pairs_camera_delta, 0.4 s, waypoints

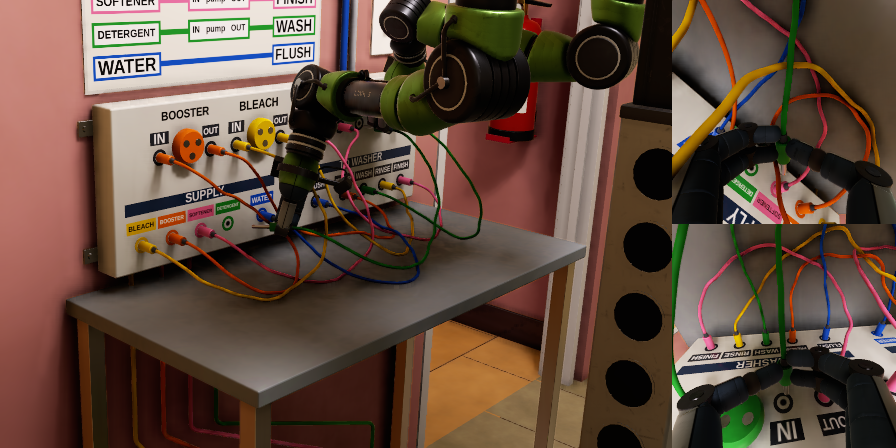R 94 -175 1724, -31 88 35, -59 11 -80, 4, tips 0 -10 126, 12 10 130, -12 13 132. L -86 10 1490, -23 77 60, -16 58 -80, 4, tips 0 10 126, 12 -11 130, -12 -12 131. Base. Camera 530, 4 -96 -29

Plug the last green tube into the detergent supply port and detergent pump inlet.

R: grip=-4 thumb thumb_x=+0 thumb_y=+13 thumb_z=-8 index index_x=+0 index_y=-12 index_z=-7 middle middle_x=+0 middle_y=-16 middle_z=-10 | L: position x=+10 y=-3 z=+0 rotation rx=+6.4 ry=-15.9 rz=-7.9 grip=-4 thumb thumb_x=+0 thumb_y=-12 thumb_z=-8 index index_x=+0 index_y=+12 index_z=-7 middle middle_x=+0 middle_y=+15 middle_z=-9 | base forward=+0 left=+0 turn_left=+0.0
